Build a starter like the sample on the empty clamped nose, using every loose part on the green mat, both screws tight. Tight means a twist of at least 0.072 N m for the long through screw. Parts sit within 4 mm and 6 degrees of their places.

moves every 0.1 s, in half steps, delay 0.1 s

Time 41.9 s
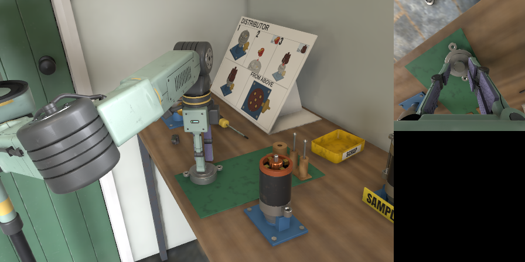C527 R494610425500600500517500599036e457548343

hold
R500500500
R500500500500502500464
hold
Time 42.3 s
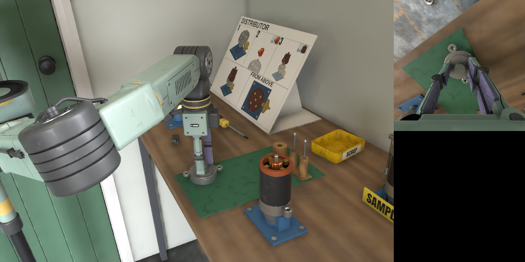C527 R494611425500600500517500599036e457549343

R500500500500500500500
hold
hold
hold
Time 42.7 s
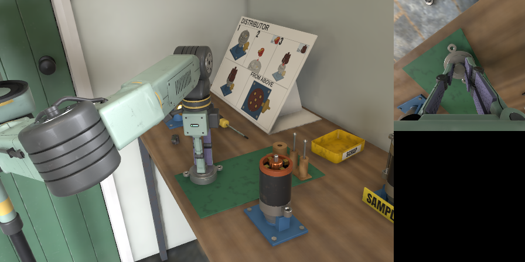C527 R494611425500600500517500598022e457549343

hold
hold
hold
hold
R500484500500502500500
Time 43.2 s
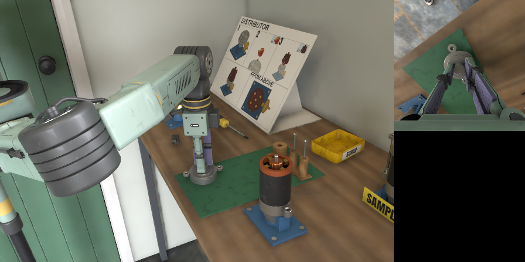C527 R494611425500600500517500598022e457549343

R502466498500506500500
R506438493500516500500
R511418488500528500500e487474501
R517408477500542500500e488480499
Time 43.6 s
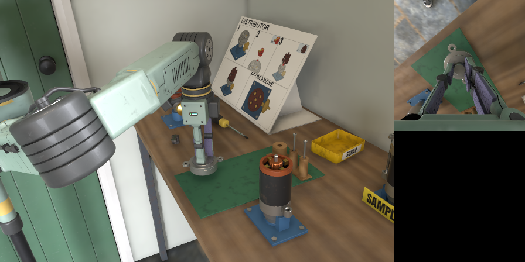C527 R495600424500600500528500596022e455545343

R526408467500552500500
R536414457500556500500
R543422448500560500500
R551430440498566500500
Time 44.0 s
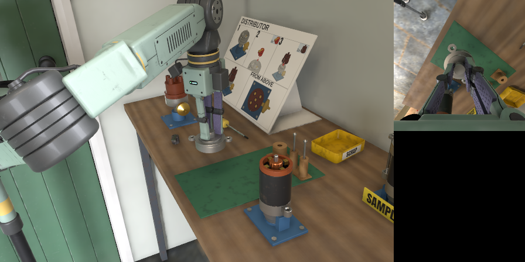C527 R502581415500600501564500577022e450537343

R554440434498566500500e493488503
R557452431498564500500
R560462427500562500500
R563470422500558500500
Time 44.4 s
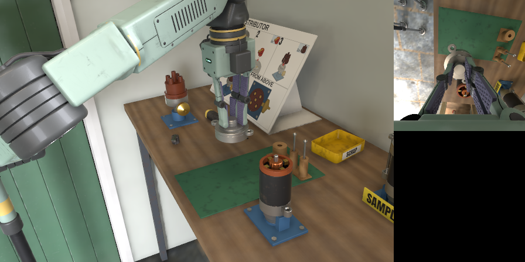C527 R514570401499600500592500539022e449534344

R565480420498554500500
R560494427498544500500
R551506438498536498500
R534522460498522498500
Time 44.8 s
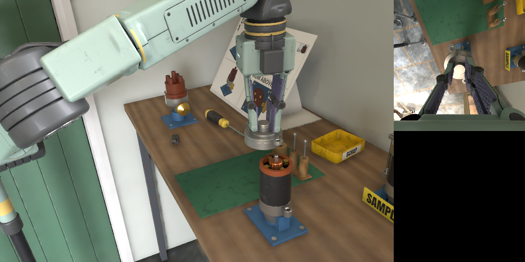C527 R525568387499600501600501509022e449533345

R517532481498510498500
R507532495
R502526498
R500514500
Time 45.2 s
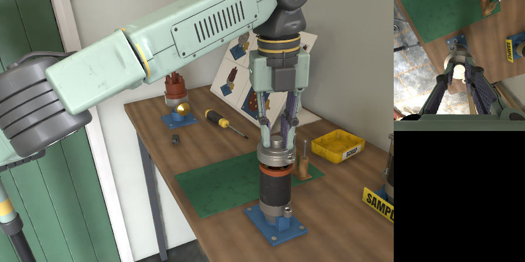C527 R529574383500600500600500501022e450536344

hold
hold
R500500502
R500502502
R500504502500498502500
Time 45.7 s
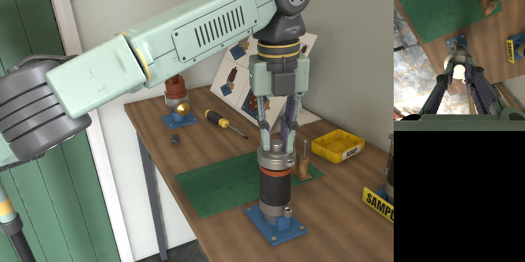C527 R529575383500600500600500501022e450536344

R500508502
R500510502
R500508500
R500508500
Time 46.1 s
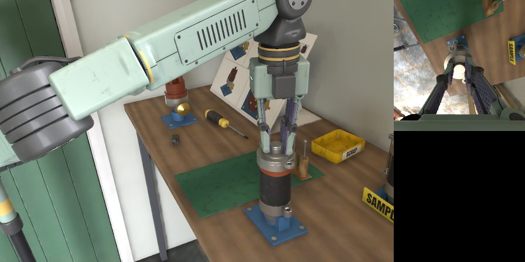C527 R529576383499600500600501502022e451537344

R500508500
R500510500
R500508500
R500508500
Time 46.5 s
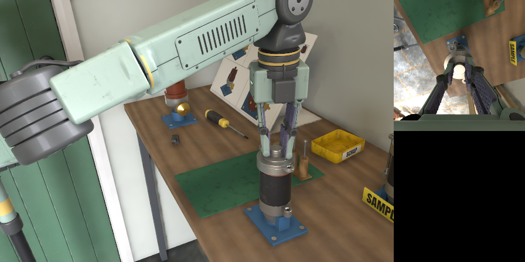C527 R529578383499600500600501502022e451538343

R500508500
R500508500
R500506500
hold
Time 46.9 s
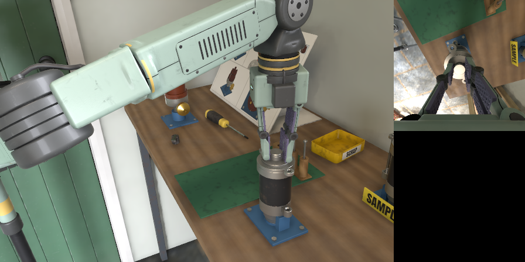C527 R529580383500600500600500502022e451539343

hold
R500502500500500500515
R500500500500500500510
hold
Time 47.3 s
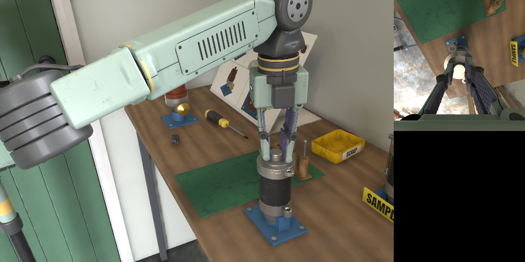C527 R529580383500600500600500502023e450539342

hold
hold
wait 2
R498484500
R500464502500506500487
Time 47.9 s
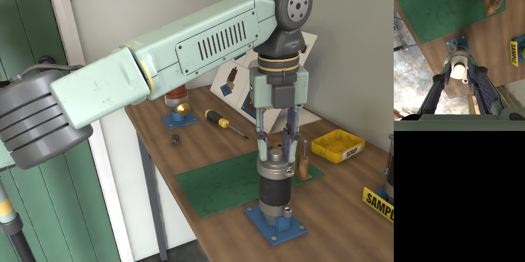C527 R529580383500600500600500502032e450538343

R506438512500534500500
R513428523500564500500
R519436541500582500500e528474547
R523458550500588500500e535484547
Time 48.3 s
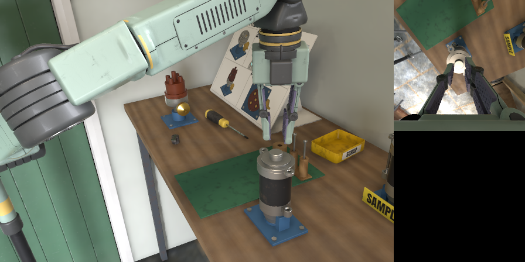C527 R530569386500600500598500479019e452532348

R525480555500590500500e533486546
R525492555498590500500e533498542
R523502552498588500500e532504538
R525508553500590500500
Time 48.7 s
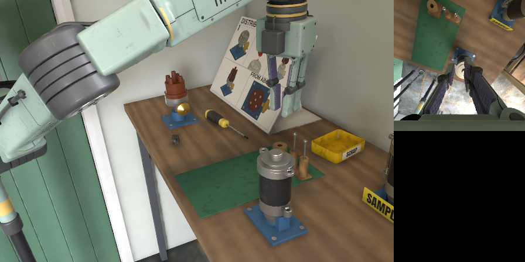C527 R534563397500600500565500424019e459530357

R523510550500592500500e529506535
R522512548500590500500e528512531
R520516546500588500500e524506532
R520518546498590498500
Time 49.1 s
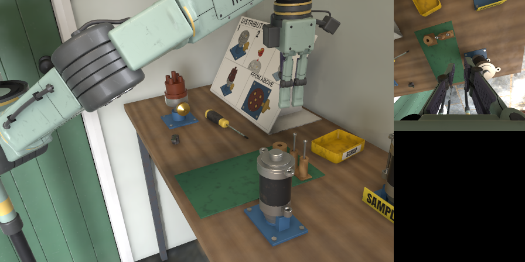C527 R539565407499600500505500400019e465532365

R520522546498590498500
R520526546500588500500e524516530
R520532546500588500500e526524529
R521536544500588500500
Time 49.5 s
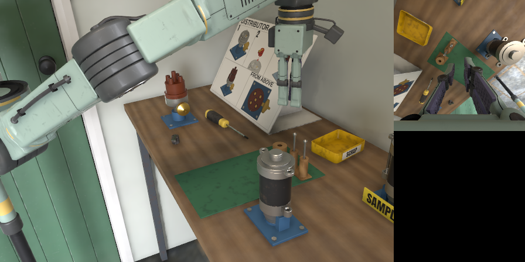C527 R544569417499600500443499418019e469532372

R517544541500586498500
R516552537500584498500
R512564527500578500500
R510568521500568500500e513526499
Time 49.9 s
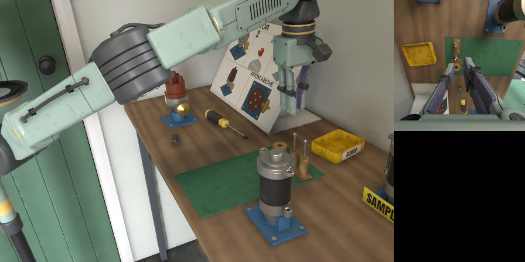C527 R548580426500600500404500474019e474537378

R504554509500540500500e512530491
R502534502e509526490
R500516500500502498500e504516491
hold
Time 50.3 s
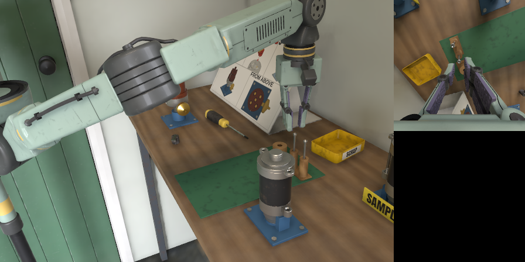C527 R549590428499600500400499498019e476541377

R500500500500500500500
hold
R500502500
R500510500
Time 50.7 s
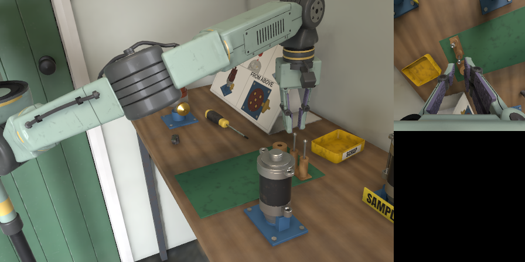C527 R549591428500600500400500498019e476542376

R500520500
R500522500
R500516498
R500508498
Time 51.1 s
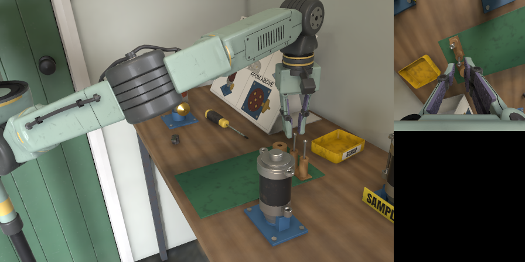C527 R549595428500600500400500498019e476544376

hold
hold
R500500500500500500481
hold
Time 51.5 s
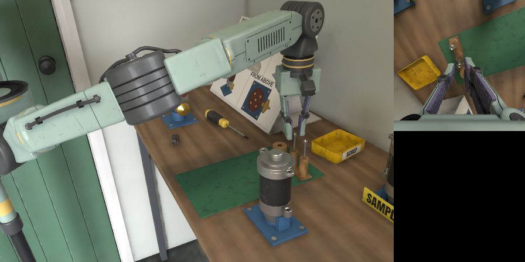C527 R549595428500600500400500498019e476544375

hold
hold
hold
hold
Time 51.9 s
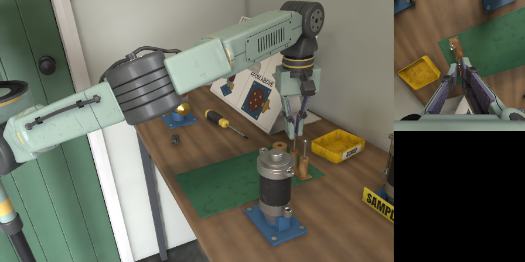C527 R549595428500600500400500498008e476544375

hold
hold
R500484500
R500464500
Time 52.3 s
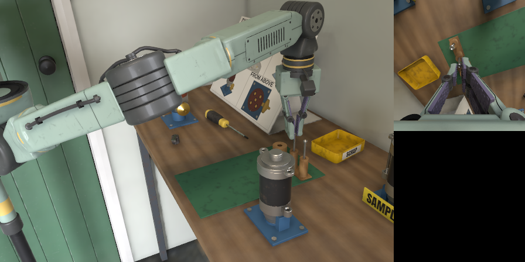C527 R549594428500600500400500498008e476543376

R500446502
R500436500
R498428498500502500500
R494420492500504500500
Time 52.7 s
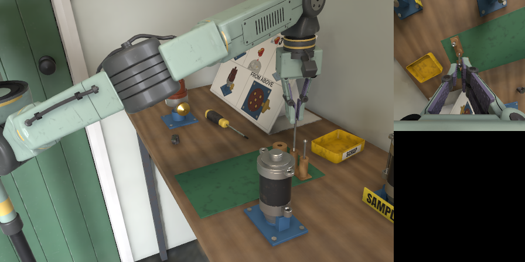C527 R549583428500600500400500498008e476540378

R483410478500508500500
R472408459500510500500
R460416442500512500500
R451426427500514502500e458470450
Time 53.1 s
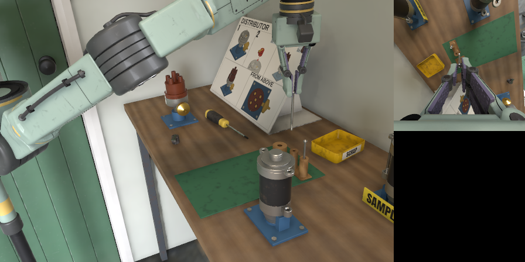C527 R543562420500600500400500505008e469529376

R443444417500514502500e458484433
R440458413500514502500e449488425
R440474413500512502500
R444488420500510502500
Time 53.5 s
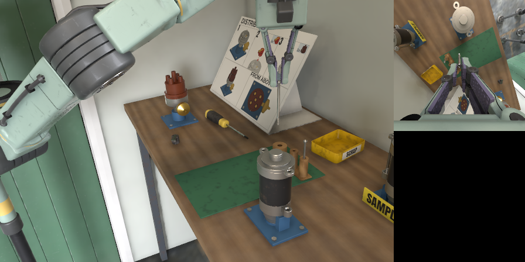C527 R531553403501600500401501515008e458526361

R460508442500506502500
R475522464
R489528485500502502500
R497526495
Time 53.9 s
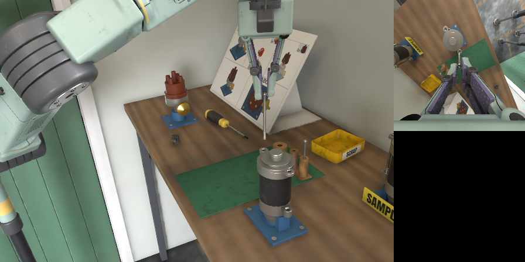C527 R525556394500600500402500518008e451526353

R500516500
hold
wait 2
R500502500
R500504500
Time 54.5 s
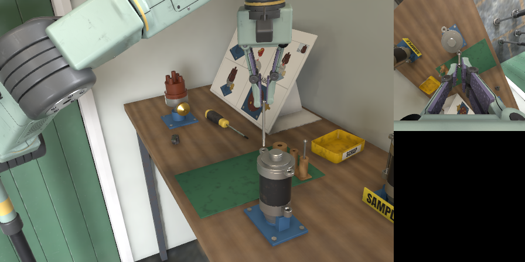C527 R525558394500600500402500518008e451527352

R500506498
R500508498
R500508500
R502508500
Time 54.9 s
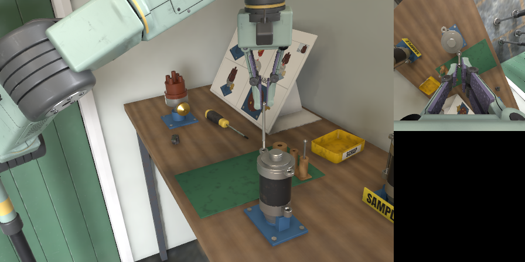C527 R525559394500600500402500518008e451527351

R500508500
R500508500500498500500
R500506500
hold
